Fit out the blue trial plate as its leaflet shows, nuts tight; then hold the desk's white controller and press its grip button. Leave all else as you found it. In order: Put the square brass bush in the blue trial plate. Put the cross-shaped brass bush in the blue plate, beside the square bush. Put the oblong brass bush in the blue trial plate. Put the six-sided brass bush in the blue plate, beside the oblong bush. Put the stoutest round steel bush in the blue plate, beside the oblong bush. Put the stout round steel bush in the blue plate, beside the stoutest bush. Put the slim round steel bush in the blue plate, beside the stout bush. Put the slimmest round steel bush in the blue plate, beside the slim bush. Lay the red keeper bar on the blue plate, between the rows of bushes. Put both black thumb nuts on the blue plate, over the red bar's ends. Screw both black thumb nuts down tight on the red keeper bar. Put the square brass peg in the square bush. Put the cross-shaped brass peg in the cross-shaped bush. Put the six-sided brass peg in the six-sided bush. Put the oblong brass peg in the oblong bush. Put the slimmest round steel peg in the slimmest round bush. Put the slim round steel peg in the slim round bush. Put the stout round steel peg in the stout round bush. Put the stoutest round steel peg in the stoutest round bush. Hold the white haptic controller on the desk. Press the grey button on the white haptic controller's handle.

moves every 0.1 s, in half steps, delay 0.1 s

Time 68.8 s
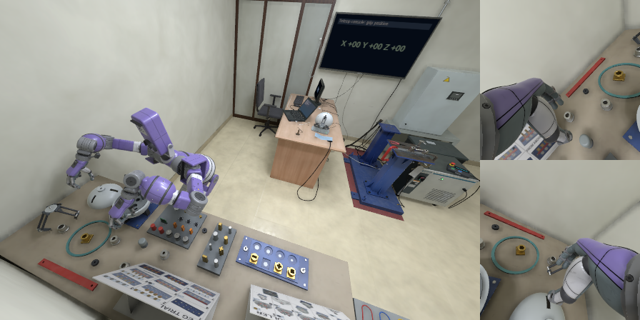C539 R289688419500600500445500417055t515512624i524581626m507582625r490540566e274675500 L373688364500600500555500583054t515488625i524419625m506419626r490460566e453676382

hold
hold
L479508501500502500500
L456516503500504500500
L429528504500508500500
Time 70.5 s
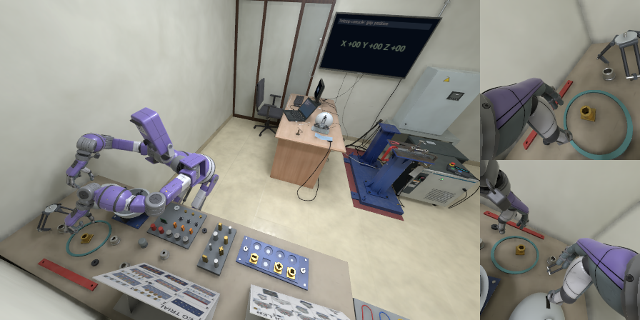C539 R289688419500600500444500417055t515512624i524581626m507582625r490540566e274675500 L307714368501600501573499568054t515488625i524419625m506419626r490460566e398684385

L439562501499506502500e454526521
L467560499e480524509
L490548500
L501526498
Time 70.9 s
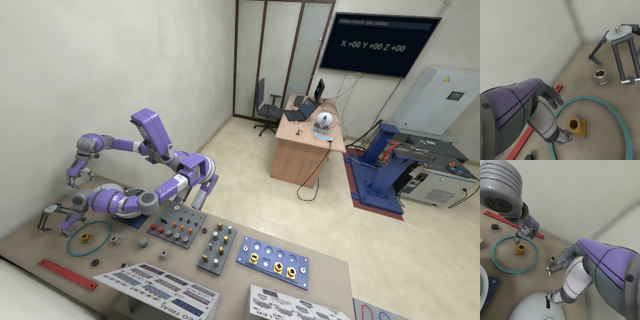C539 R289688419500600500445500417055t515512624i524581626m507582625r490540566e274675500 L298725368501600500575499566054t515488625i524419625m506419626r490460566e391688388

hold
hold
hold
L500520500t500498500i500501500m500501500
L498540499t501493499i500503500m500504499
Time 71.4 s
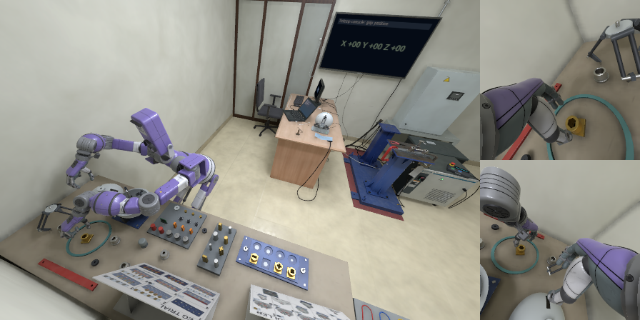C539 R289688419500600500445500417055t515512624i524581626m507582625r490540566e274675500 L298727368500600500575500566054t515488625i524419625m506419626r490460566e392690387

L498554499t500498500i500502500m500502500
L498552499t500495500i500503500m500503500
L500552500t500501500i500501500m500500501
L498542499
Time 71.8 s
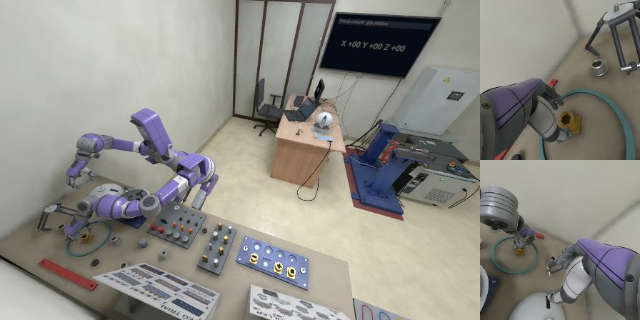C539 R289688419500600500445500417055t515512624i524581626m507582625r490540566e274675500 L298737368500600500575500566047t515484624i524421625m506422625r490460566e392696387

L500526500499500502500
Lm500500499
hold
L500500500t500497500i500503500m500504499
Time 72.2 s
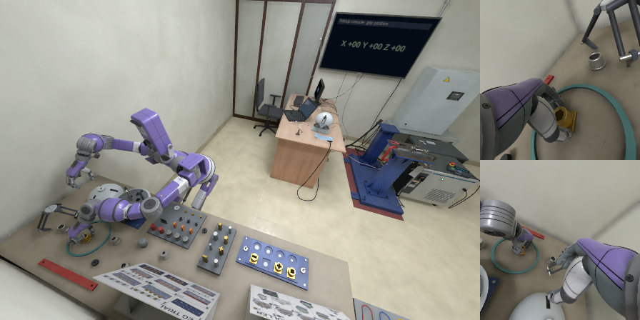C539 R289688419500600500445500417055t515512624i524581626m507582625r490540566e274675500 L298741368500600500575500566048t515485624i524422625m506422625r490460566e392698387

Lt500492500i500508500m500509500
Lt500488500i500512500m500511500
Lt500489500i500511500m500510500
Lt500498500i500502500m500501500
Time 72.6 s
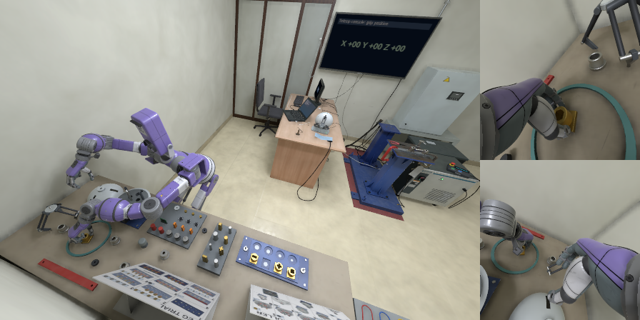C539 R289688419500600500445500417055t515512624i524581626m507582625r490540566e274675500 L298742368500600500575501566031t515476625i524431626m506431625r490460566e392698387

Lt501492498i499503499m500503499r500500498
Lt502483495i498507497m500507497r500500497
Lt502480494i499509497m500509496
Lt502479494i499512497m500511496r500500497
Lt501480495r500500497
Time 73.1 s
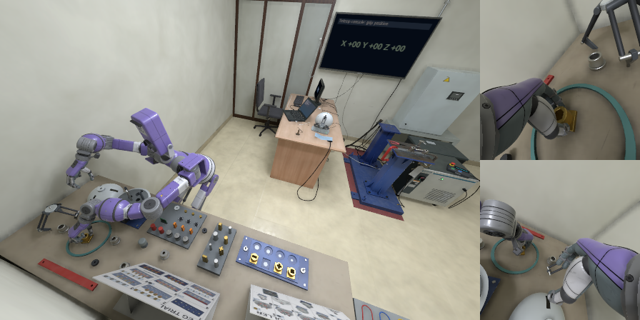C539 R289688419500600500445500417055t515512624i524581626m507582625r490540566e274675500 L298742368500600500575500566029t516475624i524431625m506431625r490460563e392698387

hold
Lr500500497
hold
L500496500t501480494r500499497
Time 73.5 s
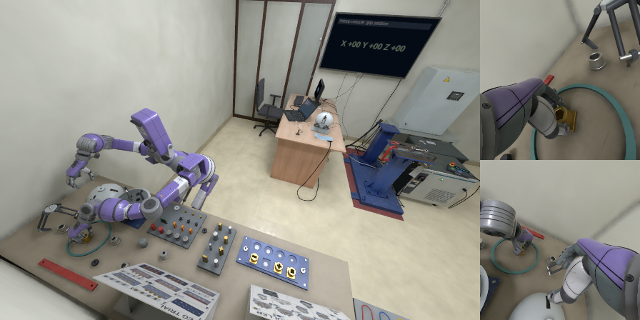C539 R289688419500600500445500417055t515512624i524581626m507582625r490540566e274675500 L298742368500600500575500566028t515475624i524432625m506431625r490460559e392698387

L500478500
R498502496t500502500i500498499m499498500 L500456500e500472500
R493506481502502504500t500506500 L506438499r500499499e503460497
R482514459505502507500t500502500i500498500 L518430500
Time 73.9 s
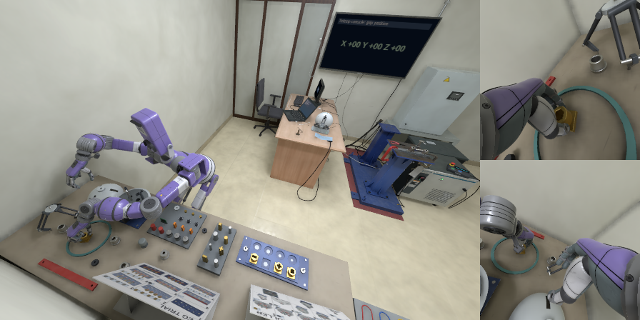C539 R288688418500600500444500417053t515513624i524580625m506581625r490540566e274675499 L298736368500600500575500566028t515475624i524432625m506432625r490459557e392693387

R471524432510504510500t500505500i500498500m500498500 L547434497501496498500
R463530410510504513500t500499500i500500501m500499500 L572436495500492500500r499499499
R461534400510504516500e526492415 L589442493500490500500
R459534399512504517500i500501500 L596444494500490500500
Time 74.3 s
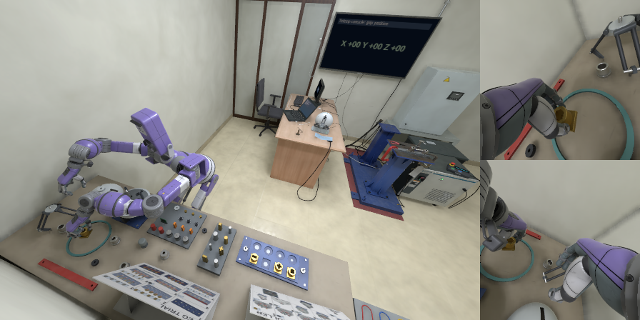C539 R282693404493600506442501418048t515516624i524579626m506579625r490540566e278674484 L309723367499600499572501569028t515475624i524432625m506432625r490457556e404688382

R456534396510506519500 L602442493501490498500
R456538399510506519500i500499499 L602446493501490498500
R454550408509504518500i500499500 L600444495501490498500e584474489
R454564423508504515500t500501500 L600444495501490498500e585470495
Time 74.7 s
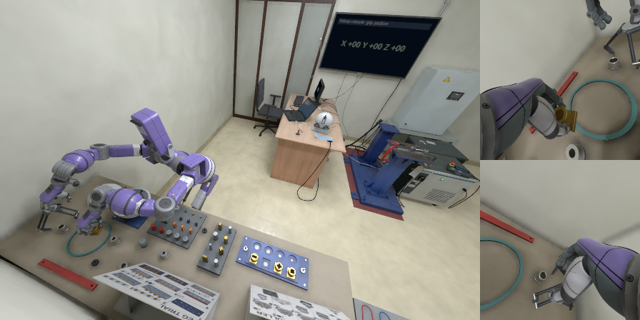C539 R272700383482597516439501421049t515515624i524579625m506579625r490540566e288675465 L329712366499600499567501574028t515475624i524432625m506432625r489457556e421683378

R460576454504502511500 L603442495501490498500
R470578483 L602444493501488498500
R475576505499500504500 L600442495501488498500
R480570512 L599444496501490498500
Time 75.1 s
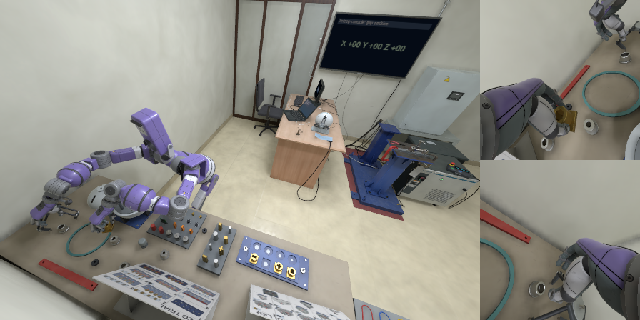C539 R265715375476595519438501421048t515515624i524578625m506579625r490540566e289682460 L350701364500600499561501579028t515475624i524432625m506432625r489457556e438679378

R485560511e483524517 L598446495501490498500
R488548511 L590450494501492498500
R492526506 L569460495500494500500
L547472497500494500500
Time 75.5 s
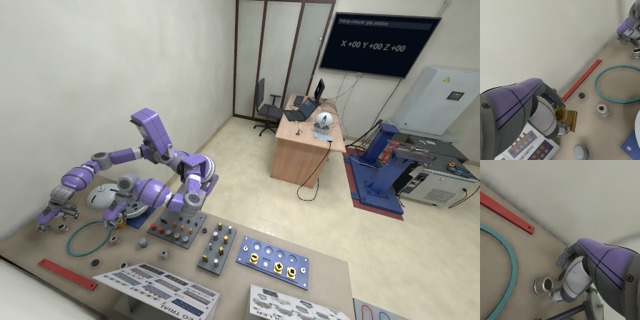C539 R262727378475595519438500422048t515515624i524578625m506579625r490540566e287687463 L369691363500600499557501582028t515475624i524432625m506432625r489457556e451677381

L525484498
R500500500 Le507494504
hold
hold
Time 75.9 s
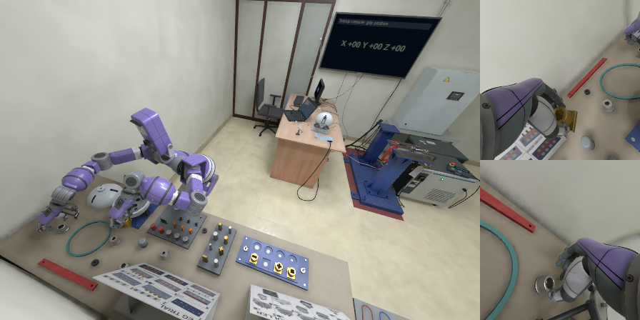C539 R262727378475595519438500422048t515515624i524578625m506579625r490540566e287687463 L373688363500600499555501584028t515475624i524432625m506432625r489457556e453676382

R496514502
R491528505t500505500i500497500m500498500
R488540508t500501500i500499500
R488538508t500504500i500498500
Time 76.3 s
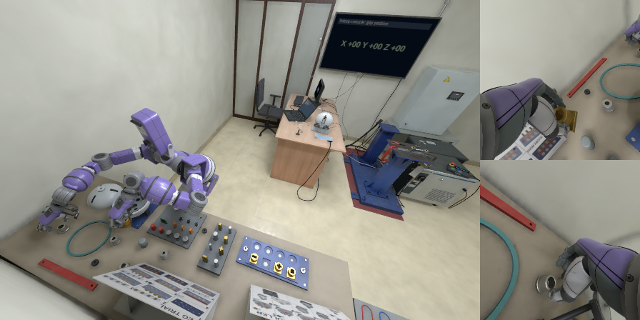C539 R260731378475595519438500422045t515517624i524577625m506578625r490540566e286689464 L373688363500600500555501584028t515475624i524432625m506432625r489457556e453676382

R491540508t500498500i500501500
R491536508
R492534506
R493526505
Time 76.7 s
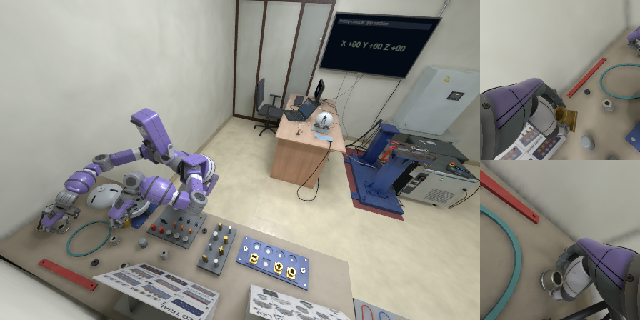C539 R258739380476595519438500422046t515517624i524577625m506577625r490540566e285693466 L373688363500600500555501584028t515475624i524432625m506432625r489457556e453676382

R496516505 Lt503480494
hold
hold
R500500500t500503500i500497500m500497500
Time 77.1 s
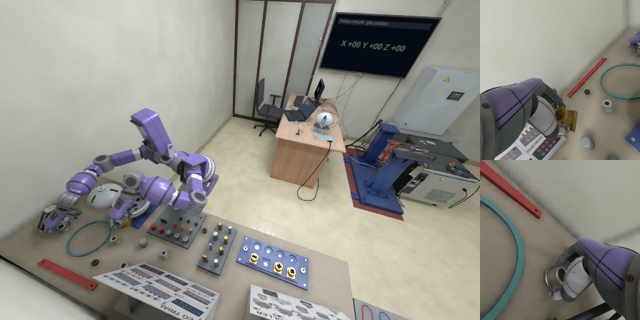C539 R258742380475595519438500421046t515516624i524577625m506577625r490540566e284694466 L373688363500600500555501584028t516475624i524432625m506432625r489457556e453676382

Rt500508500i500491500m500492500
Rt500512500i500488500m500488500
Rt500505500i500495500m500496500
Rt500505499i499498499m500498499
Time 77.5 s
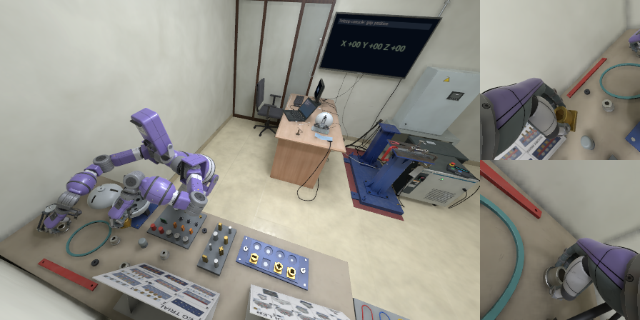C539 R258742380475595519438500422031t515523624i524569626m506569626r490540566e284694466 L373688363500600500555501584028t516475624i524432625m506432625r489457556e453676382

Rt501512497i499495498m500496498r500500497
Rt502520494i499491497m500491496
hold
Rt501520495i499489498m500490497r500500497
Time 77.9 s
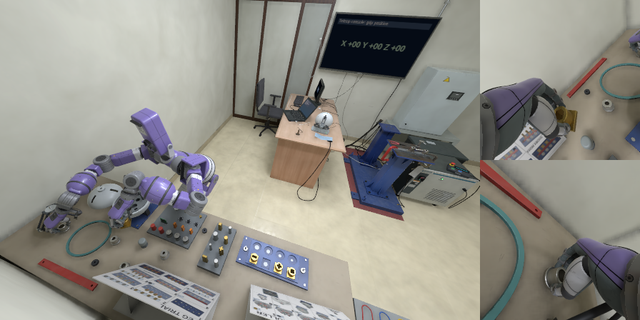C539 R258742380476595519438500422029t516525624i524569625m506569625r490540563e284694466 L373688363500600500555501584028t516475624i524432625m506432625r489457556e453676382

Rt501519495i498489498 Lt501479494
Rr500500497
Rr500501497
hold
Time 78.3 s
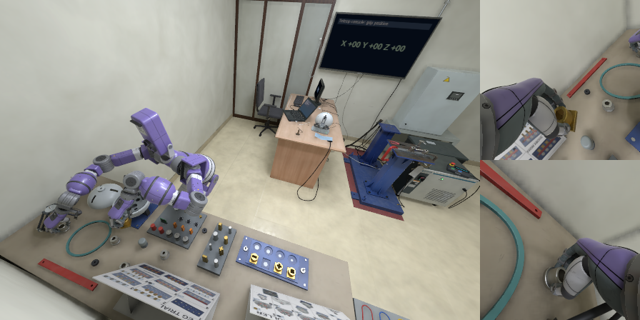C539 R258742380476595519438500422029t516525624i524569625m506569625r490541559e284694466 L373688363500600500555501584028t516475624i524432625m506432625r489457556e453676382

R500496500
R505480497r500501498
R509460492e506474492
R515440489
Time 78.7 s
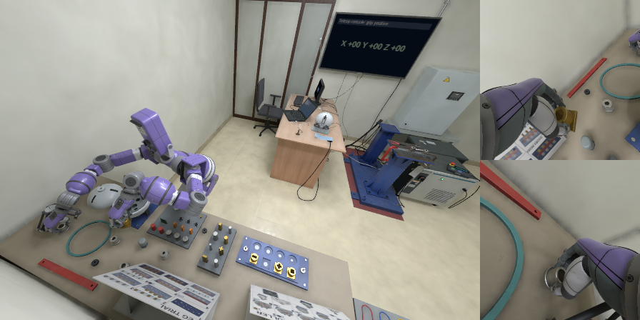C539 R258738380476595519438500422029t516525624i524569625m506569625r490542557e285692466 L373688363500600500555500584028t516475624i524432625m506432625r489457556e453676382

R519428487
R521418484r500501499
R522412482
R525410482
